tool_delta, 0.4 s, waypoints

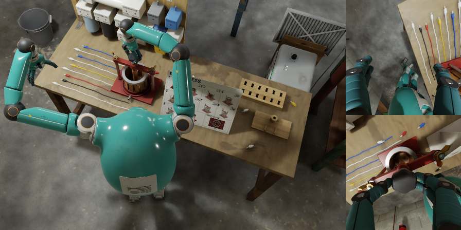R -182 1464 1061, 3 100 -3, 74 -4 -67, 44, tips 0 -31 145, 12 31 146, -12 30 146. L -635 1456 939, 0 100 1, 72 -1 70, 126, tips 0 75 145, 12 -74 147, -12 -74 147. Base. Camera 1771, 2 90 44, 100 -3 0

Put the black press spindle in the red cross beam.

R503500502499497604486t500529490i500474492m500475492 L501500500 B500500500
